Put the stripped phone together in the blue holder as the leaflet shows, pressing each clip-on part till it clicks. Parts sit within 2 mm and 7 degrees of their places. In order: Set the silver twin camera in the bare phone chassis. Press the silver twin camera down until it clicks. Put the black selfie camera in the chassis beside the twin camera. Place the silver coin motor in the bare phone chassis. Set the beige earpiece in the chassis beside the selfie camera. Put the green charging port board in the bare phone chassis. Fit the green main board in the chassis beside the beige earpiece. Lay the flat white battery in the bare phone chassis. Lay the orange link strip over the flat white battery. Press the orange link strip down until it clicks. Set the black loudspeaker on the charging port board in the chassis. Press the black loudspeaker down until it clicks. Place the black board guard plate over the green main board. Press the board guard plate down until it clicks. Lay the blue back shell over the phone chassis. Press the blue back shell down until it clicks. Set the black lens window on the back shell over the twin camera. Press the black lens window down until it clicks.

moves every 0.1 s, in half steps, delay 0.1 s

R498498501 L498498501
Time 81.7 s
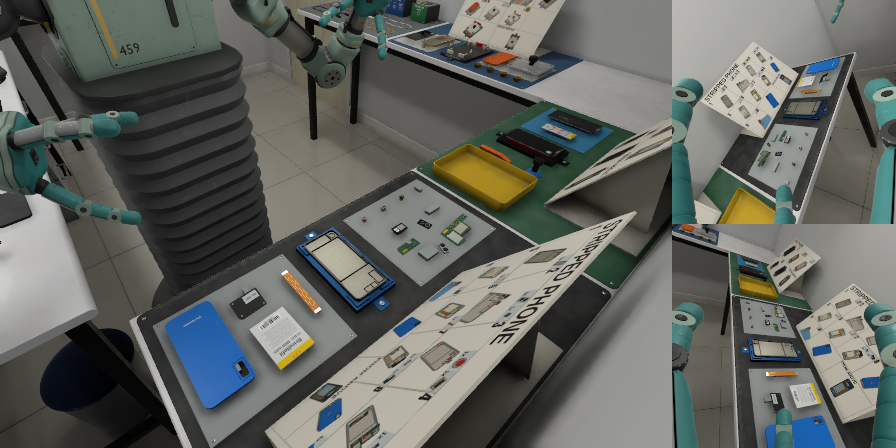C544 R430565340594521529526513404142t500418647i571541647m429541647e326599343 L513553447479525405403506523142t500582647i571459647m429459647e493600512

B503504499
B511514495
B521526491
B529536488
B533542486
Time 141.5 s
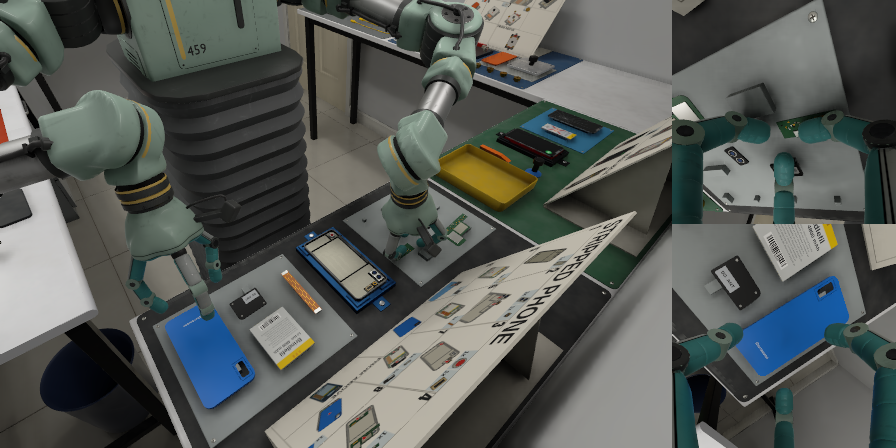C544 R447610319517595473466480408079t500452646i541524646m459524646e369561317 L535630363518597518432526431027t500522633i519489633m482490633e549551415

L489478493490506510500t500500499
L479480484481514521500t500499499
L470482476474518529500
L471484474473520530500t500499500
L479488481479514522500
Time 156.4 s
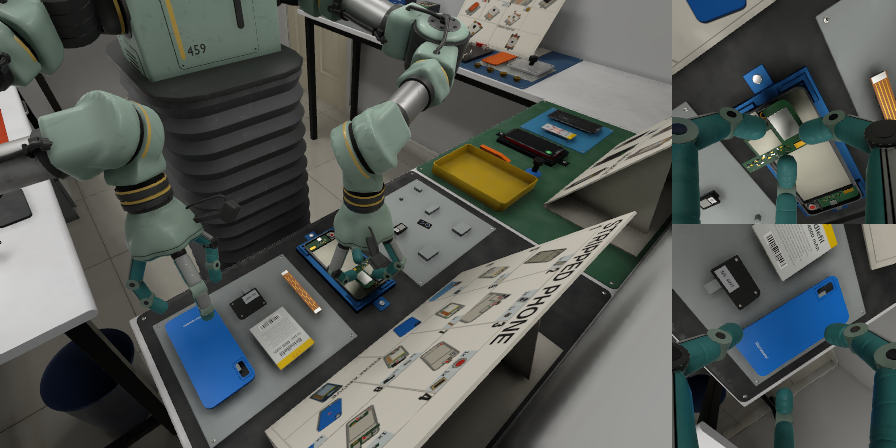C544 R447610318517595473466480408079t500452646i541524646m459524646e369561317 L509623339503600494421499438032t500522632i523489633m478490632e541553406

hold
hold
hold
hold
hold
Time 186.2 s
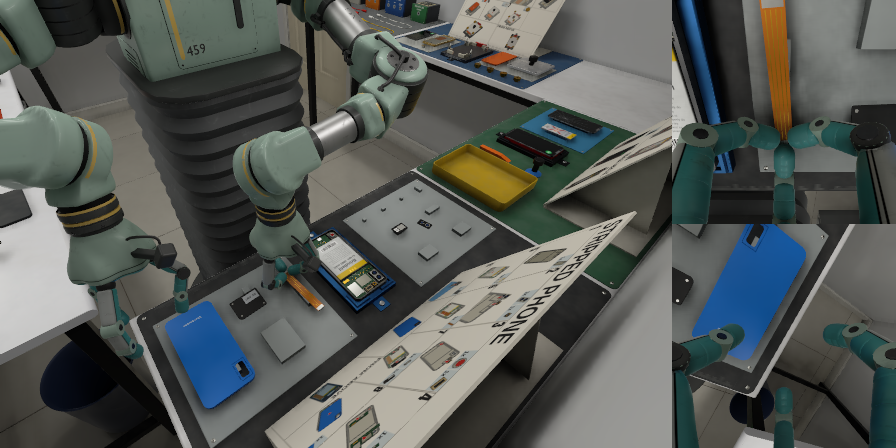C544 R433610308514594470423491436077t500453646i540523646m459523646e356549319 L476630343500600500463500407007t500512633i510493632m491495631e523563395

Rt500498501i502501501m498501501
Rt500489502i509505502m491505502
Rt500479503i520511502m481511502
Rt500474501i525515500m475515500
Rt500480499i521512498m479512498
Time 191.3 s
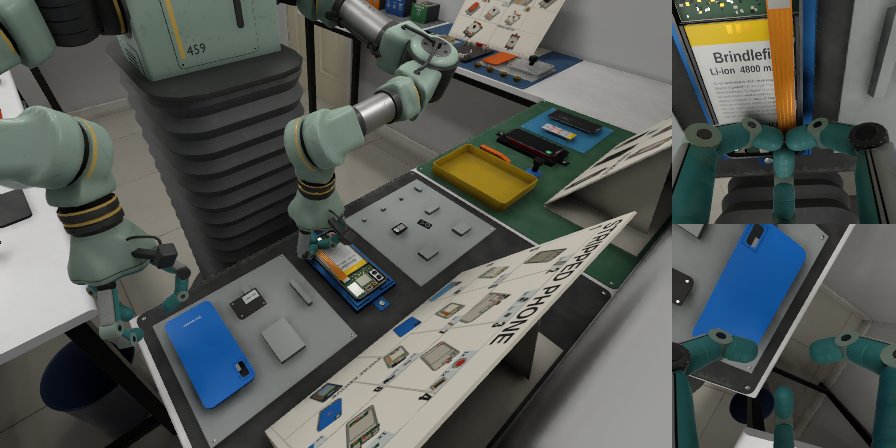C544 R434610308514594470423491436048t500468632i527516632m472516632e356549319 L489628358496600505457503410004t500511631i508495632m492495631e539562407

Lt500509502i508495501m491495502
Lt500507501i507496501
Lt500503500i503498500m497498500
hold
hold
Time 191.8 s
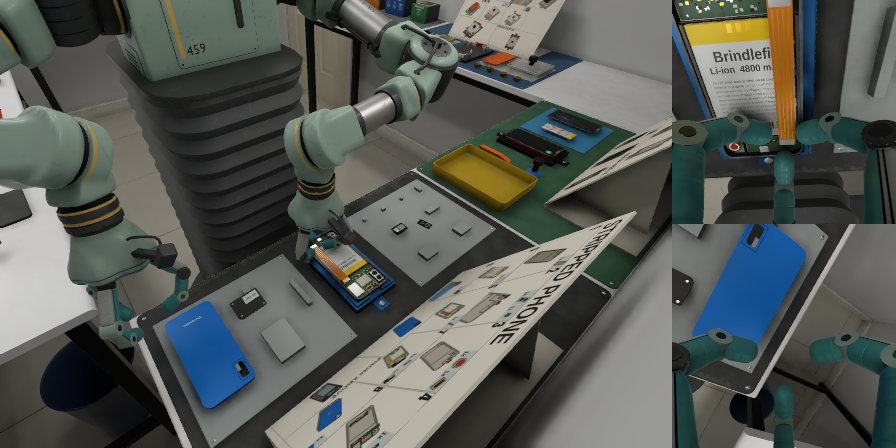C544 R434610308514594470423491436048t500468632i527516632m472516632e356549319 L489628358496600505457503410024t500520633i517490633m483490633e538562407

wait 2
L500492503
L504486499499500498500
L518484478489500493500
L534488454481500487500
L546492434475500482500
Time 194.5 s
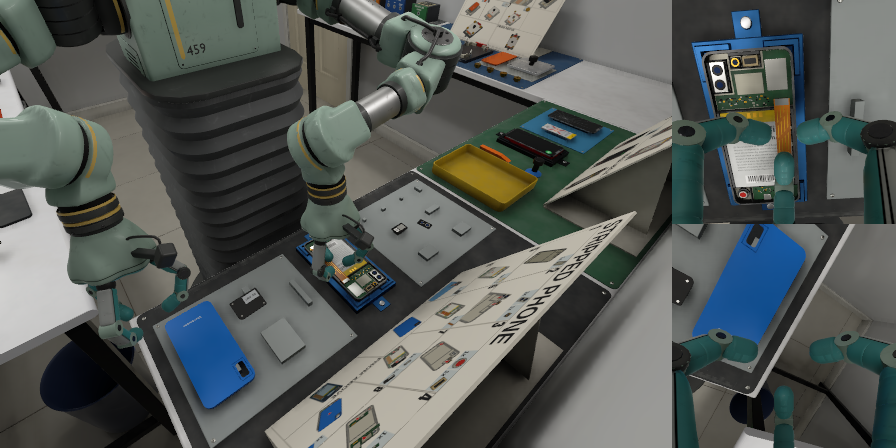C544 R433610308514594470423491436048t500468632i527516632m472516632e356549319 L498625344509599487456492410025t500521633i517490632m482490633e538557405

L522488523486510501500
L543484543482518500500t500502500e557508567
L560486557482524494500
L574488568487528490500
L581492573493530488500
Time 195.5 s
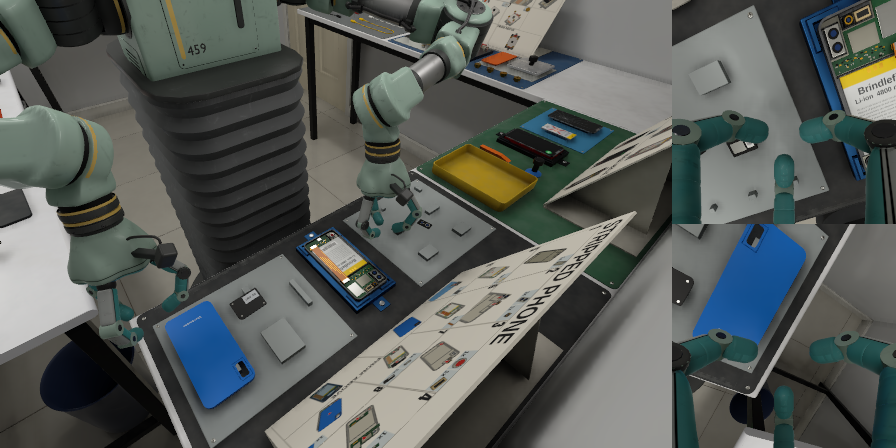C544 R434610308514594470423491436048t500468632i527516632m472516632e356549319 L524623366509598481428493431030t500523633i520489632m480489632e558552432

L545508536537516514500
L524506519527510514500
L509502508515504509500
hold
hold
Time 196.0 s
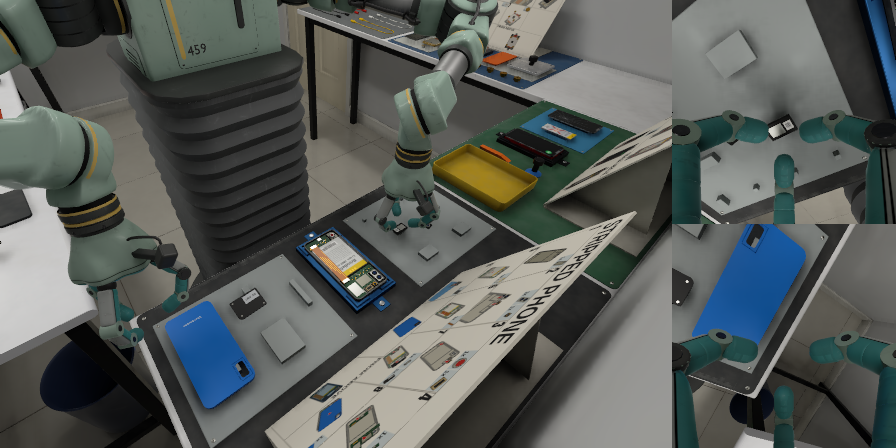C544 R434610308514595470423491436048t500468632i527516632m472516632e356549319 L531625372500600500422500438030t500523633i520489632m480489632e560548434

hold
L500508503
L500518503
L498526504
L498524504
L500518503
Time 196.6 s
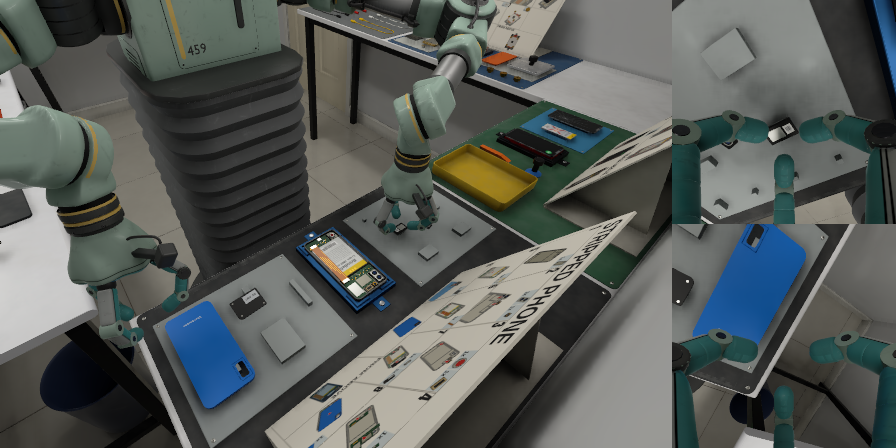C544 R434610308514594470423491436048t500468632i527516632m472516632e356549319 L531627372500600500422500438030t500523633i520489632m480489632e560550434

L500510503
L500504503
hold
hold
hold
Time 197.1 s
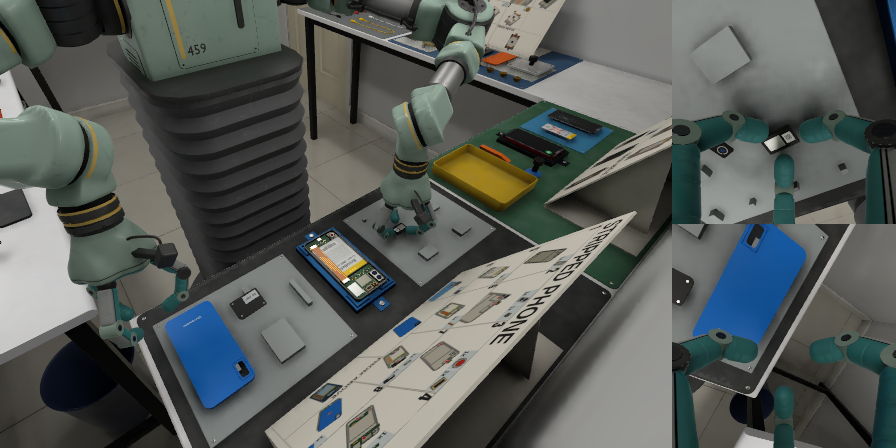C544 R434610308514594470423491436048t500468632i527516632m472516632e356549319 L531630372500600500422500438030t500523633i520489632m480489632e559552434

Lt500494500i493504500m507504500
Li491505500m509505500
Lt500495500i496502500m504502500
Lt500496500i500499500m500500499
Lt500497500i500499499m500499499
Lt500501500i498500499m502500499
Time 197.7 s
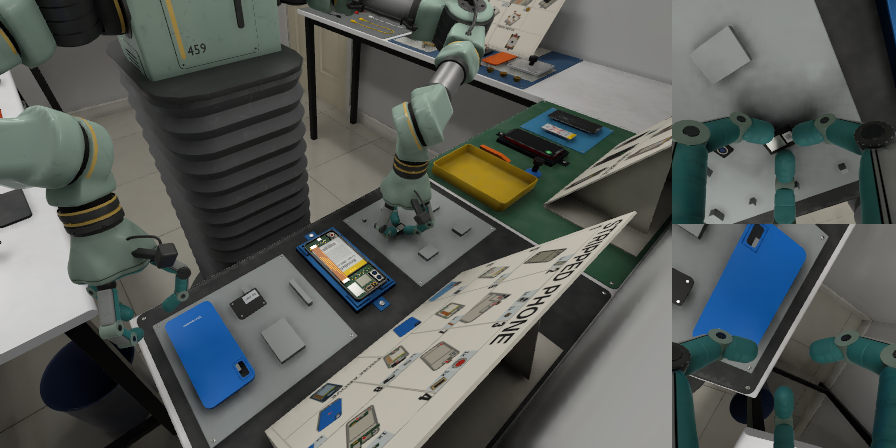C544 R434610308514594470423491436048t500468632i527516632m472516632e356549319 L531630372500600500422500438019t500516633i516491633m484492633e559552434

Lt500500498i495503497m505502498
Li495502498
hold
hold
L500492503
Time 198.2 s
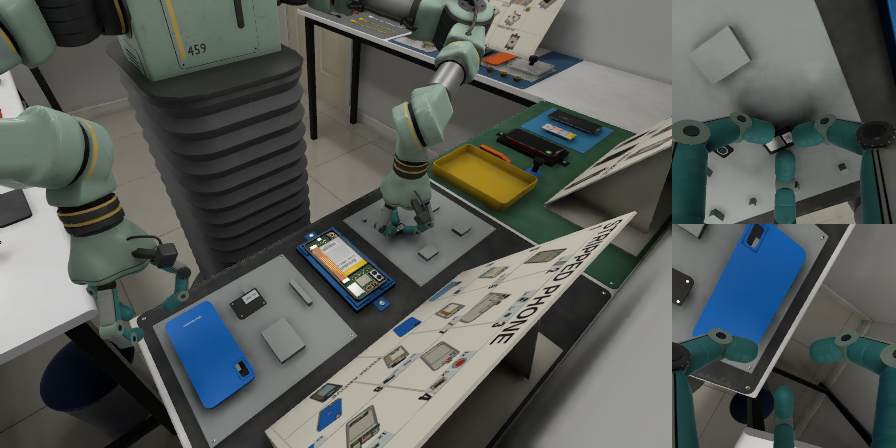C544 R434610308514594470423491436048t500468632i527516632m472516632e356549319 L531630372500600500422500438019t500516632i516492633m484492633e559552434

L500486503
L500478503
L497474503497500497500
L484472500486500493500
L466474497474500487500
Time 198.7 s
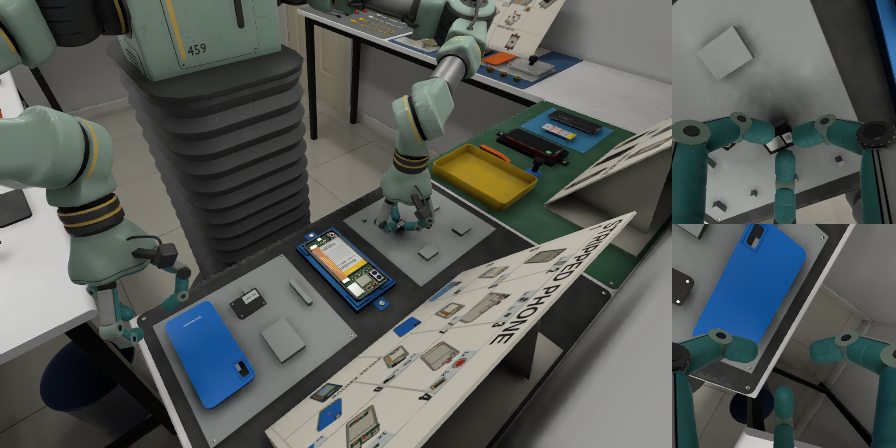C544 R434610308514595470423491436048t500468632i527516632m472516632e356549319 L530627372501600499422500438018t500516632i516492633m484492633e560550434

L433478490466500487500
L404480483468500490500
L380484477477500498500
L371488471490502503500t500500501
L371494469504502507500i495502497
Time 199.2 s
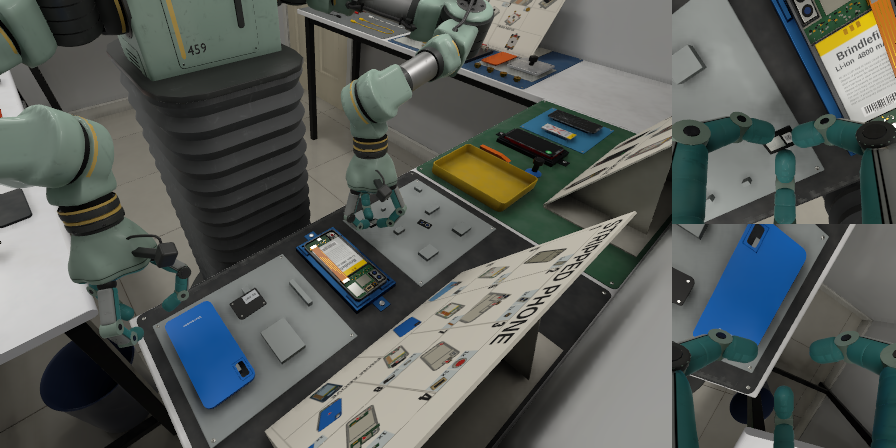C544 R434610308514594470423491436048t500468632i527516632m472516632e356549319 L514623368507598480422493438018t500516632i516492633m484492633e558551431

L379498470519500510500
L406504476532500510500t500499499
L432508483536500509500i495501498
L462506492526500507500
hold
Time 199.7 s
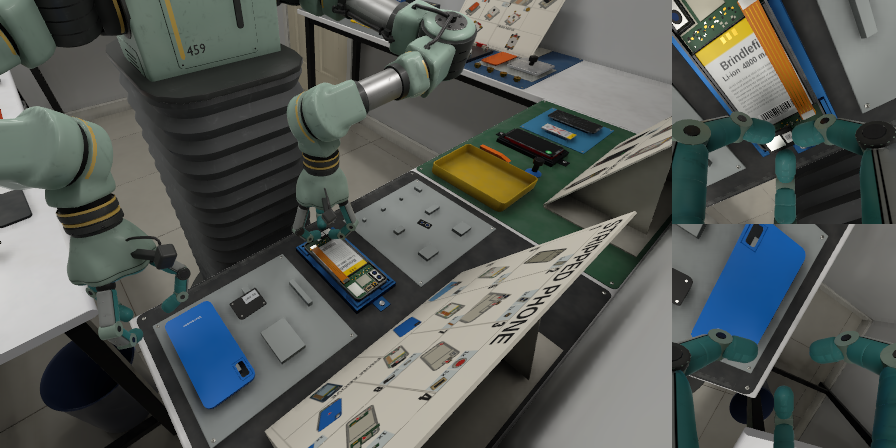C544 R433610308514595470423491436048t500468632i527516632m472516632e356549319 L492624363501600496422499438018t500516632i516492633m484492633e545553411

L497498503504500502500
hold
hold
hold
L500506503
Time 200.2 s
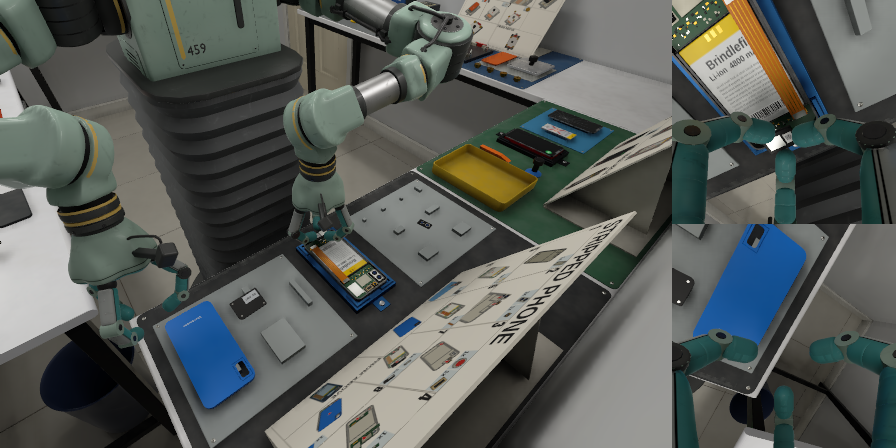C544 R434610308514594470423491436048t500468632i527516632m472516632e356549319 L491624362500600500422500438018t500516632i516492633m484492633e543553408

L501514504
L501518504
L503516503
Li495501497
L500504503
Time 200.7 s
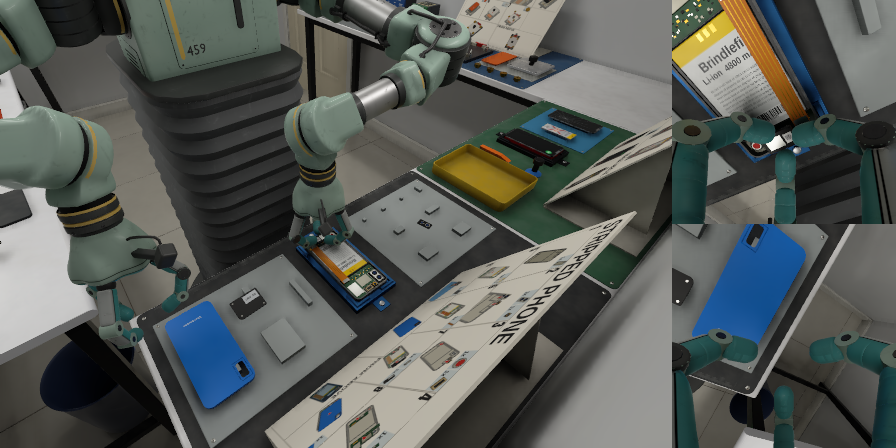C544 R434610308514595470423491436048t500468632i527516632m472516632e356549319 L491627363500600500422500438018t500516632i516492633m484492633e543555409

L500500503
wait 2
Li496501498m503501498
Lt500499500i499500499m501500499
Lt500501500i501500500m499500500
Lt500503500i502499500m498499500
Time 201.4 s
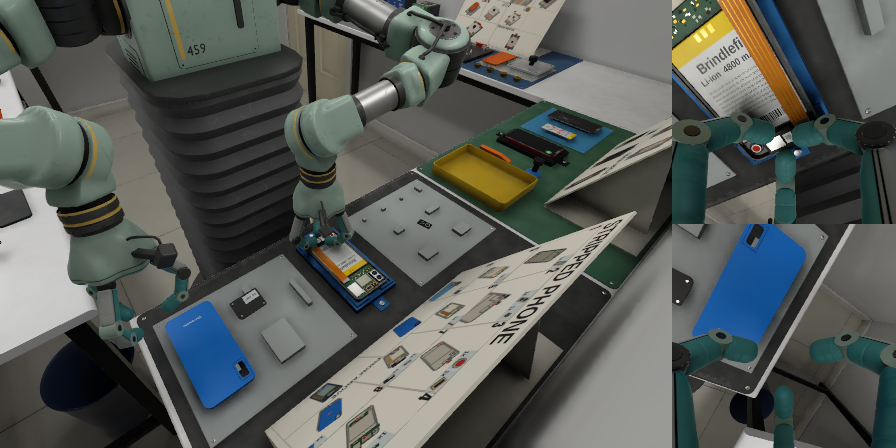C544 R434610308514594470423491436048t500468632i527516632m472516632e356549319 L491628362500600500422500438018t500516632i516492633m484492633e542556409

Lt500504500i503498500m497498500
Lt500504500i503497500m497497500
hold
Li500499500
Lt500501500
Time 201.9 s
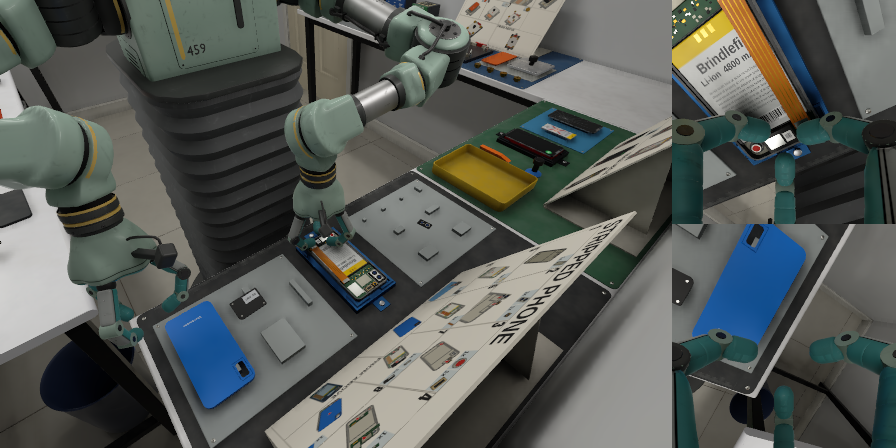C544 R434610308514594470423491436048t500468632i527516632m472516632e356549319 L491628362500600500422500438027t500521632i520489633m481490633e542556409

Li500500499
hold
Lm501500500
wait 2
L500492503
L501488502499500498500
L503486495490500498500
L506488485482500497500
L509490480476500496500
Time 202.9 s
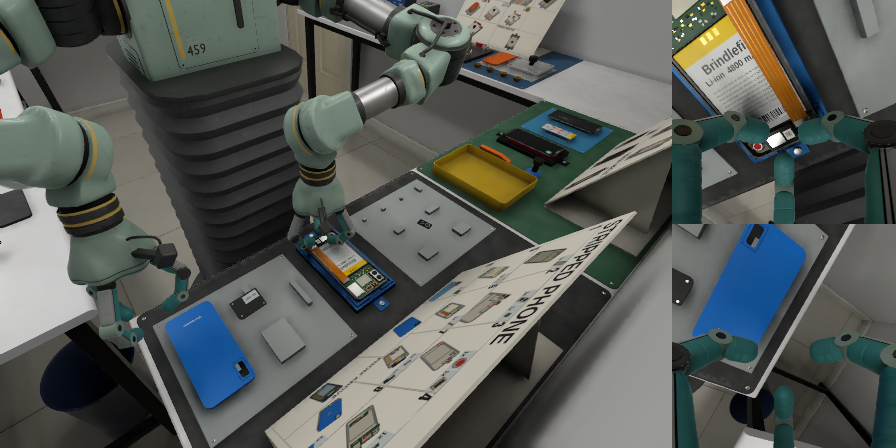C544 R434610308514595470423491436048t500468632i527516632m472516632e356549319 L491626362501600497422499438027t500522632i519489632m481489633e543555409

L509492477476500496500
L507502484483500498500e505518512
L503512495
L501520502
L499522506
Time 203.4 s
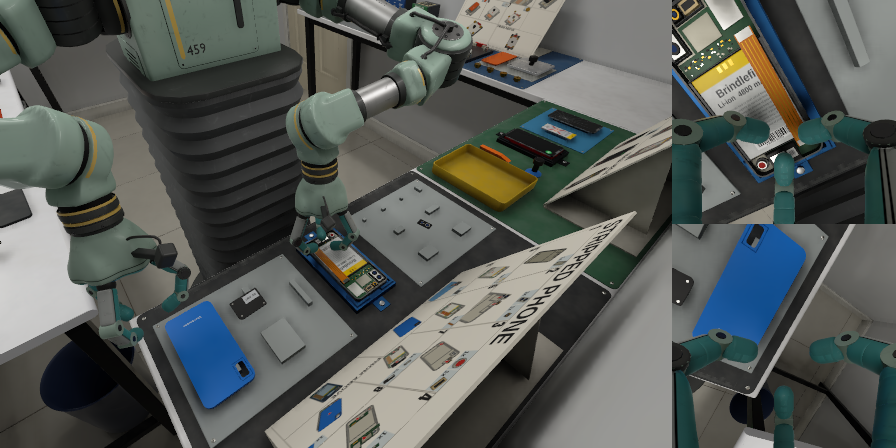C544 R434610308514594470423491436048t500468632i527516632m472516632e356549319 L493627358502599485422493438027t500522632i519489632m481489633e544557411

L501522504
L501522502m498499502
Lm496498504
Lm495497506
L503506500t500501501m495497507
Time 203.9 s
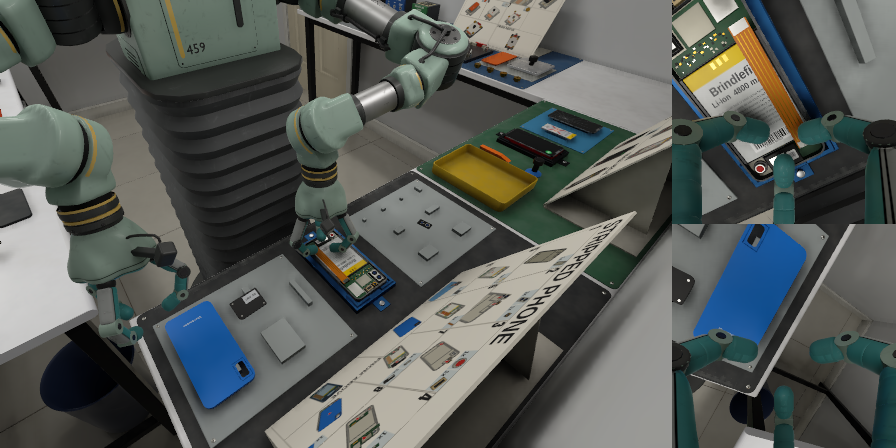C544 R433610308514594470423491436048t500468632i527516632m472516632e356549319 L492629358502599485422493438025t500521632i519489632m484491628e544559411

L503494500m494497508
L502482499m493496509
L502474499
L501478502m495496505
Lm498498502
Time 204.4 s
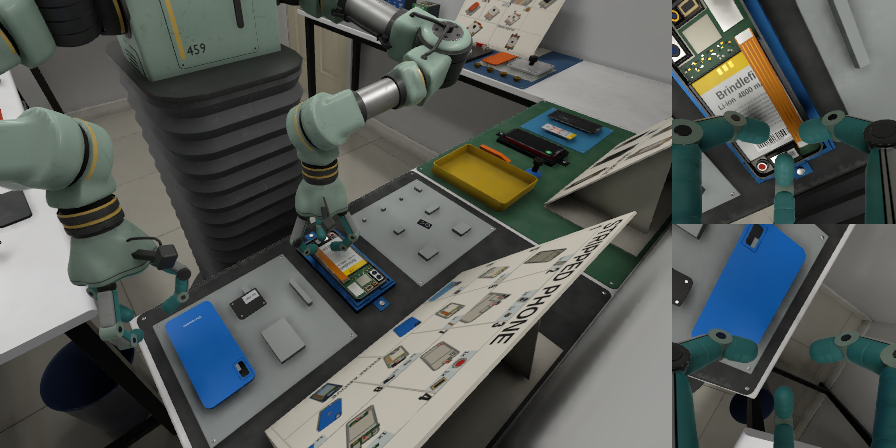C544 R434610308514595470423491436048t500468632i527516632m472516632e356549319 L493626357502599485422493438030t500522633i519489632m478488636e544557411

L499492506m502501497
Lm504502496
hold
hold
R510498510505500503500 L510488510490496498500t500499499i498501499m503502498
R525500521509500505500 L522480521483490496500t500498499i497501499m504502498
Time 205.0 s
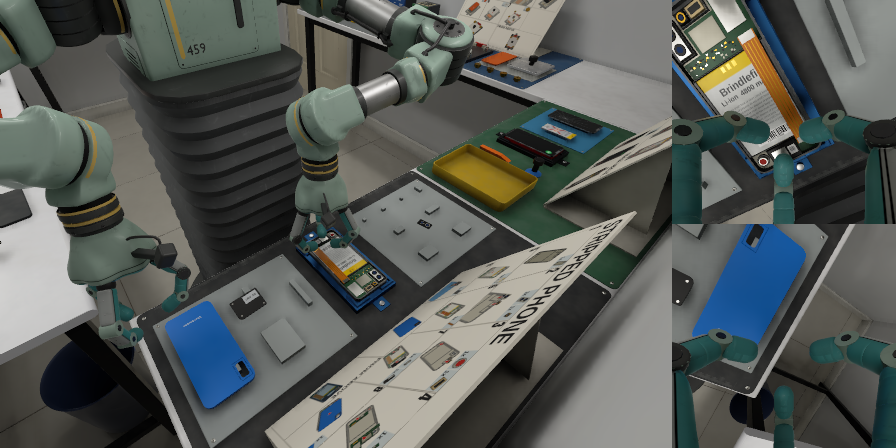C544 R434610308514594470423491436048t500468632i527516632m472516632e356549319 L493625357502599485422492438029t500523633i519489632m481488633e545556411

R549510538511500504500 L546470540478480495500t500499500i499500500m502501499
R568524555511500501500 L568464555480472498500i501499501m499500501
R583536567511500501500 L583462567483466498500
R590544571513500500500 L591460570487464500500
R591548570517498504500 L591462573490464500500
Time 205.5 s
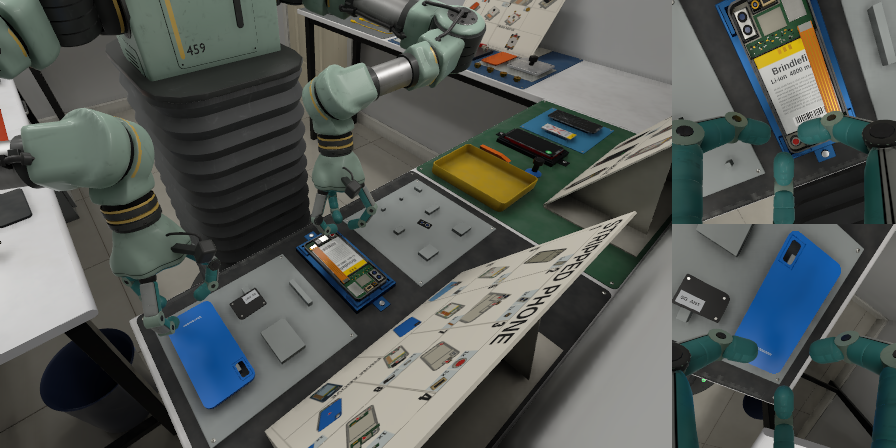C544 R444614316512597478424494436048t500468632i527516632m472516632e368553315 L503619365508596473431486429026t500521633i518489632m482490633e554554423

R587550566522498508500 L592466572494462502500
R570546551528500516500 L590470571498462501500
R550536536531500522500 L591472570501462502500
R526520520524500517500 L591474570503462503500
L591478570503462503500
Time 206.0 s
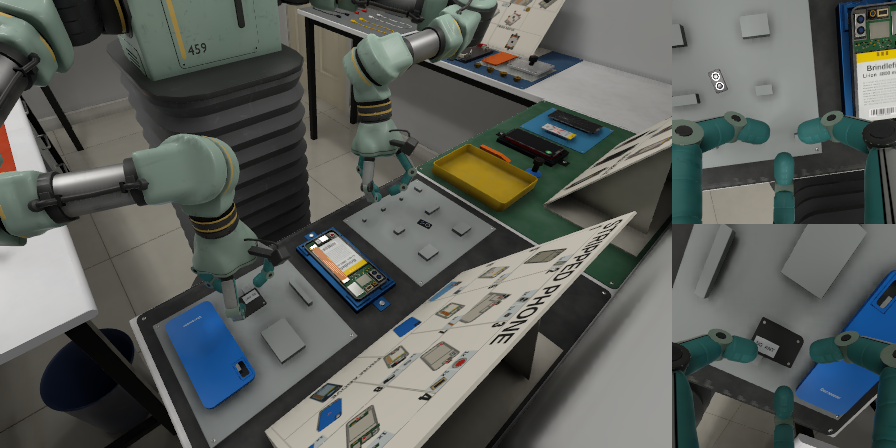C544 R461624328504600494424499435048t500468632i527516632m472516632e390561314 L523612380515595472454482413026t500521633i519489632m482490633e564549446

R501500504 L590482569501464502500
L582486565500466500500
L566492552499472498500
L545498536497480497500
L524500519
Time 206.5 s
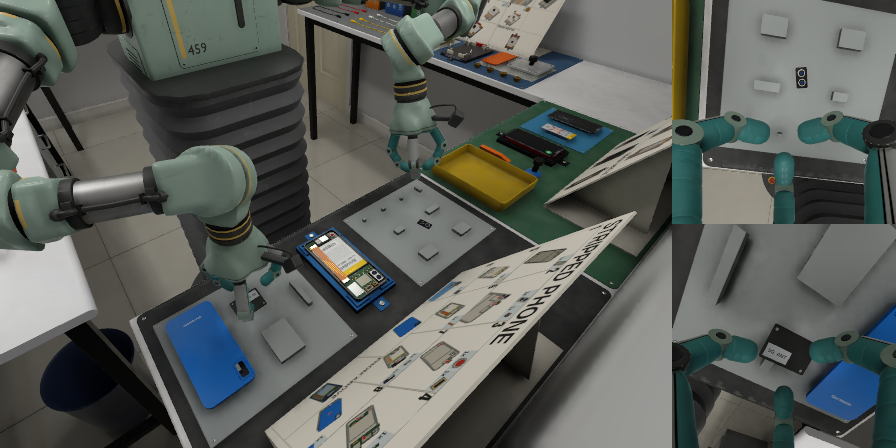C544 R462626330500600500424500435048t500468632i527516632m472516632e394562314 L542609394520595477478481404026t500521633i519489632m482490633e567546467

L509500508499496498500
hold
hold
hold
hold
hold
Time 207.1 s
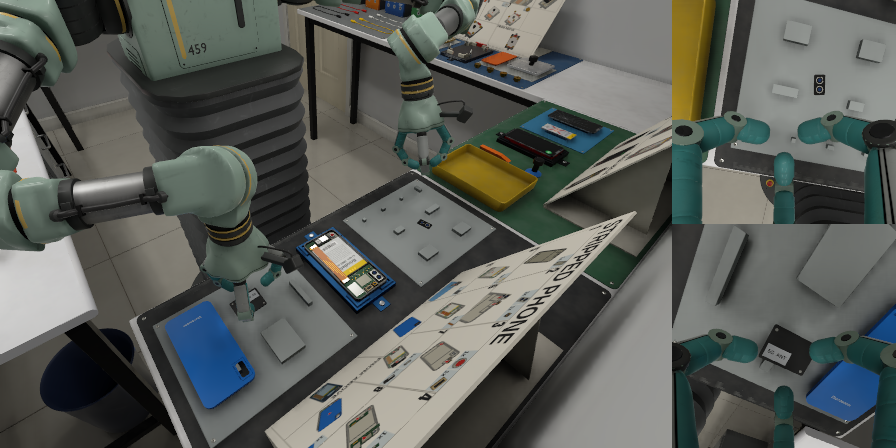C544 R462626330500600500424500435048t500468632i527516632m472516632e394562314 L545610396522595477482481404026t500521633i519489632m482490633e567546471

R497498500 L494498499
hold
hold
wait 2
R498500504496500493500
R501502507495500484500
